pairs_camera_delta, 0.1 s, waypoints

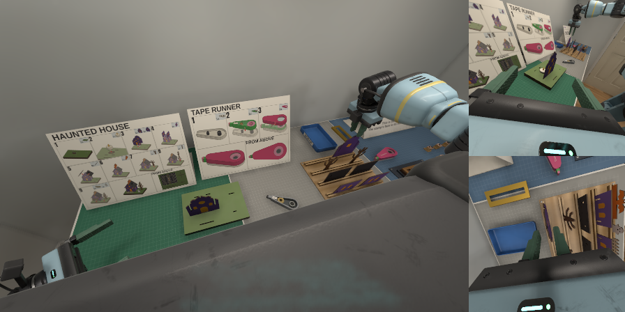R 507 -103 693, 26 59 77, 28 71 -64, 26. L -302 217 422, 72 -43 55, 69 56 -46, 109. Base. Camera 623, 0 -65 -76

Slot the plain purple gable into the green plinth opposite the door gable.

R: position x=+5 y=+13 z=+15 rotation rx=+0.4 ry=-0.1 rz=+0.1 | L: position x=+0 y=+1 z=+1 | base forward=+0 left=+0 turn_left=+0.0
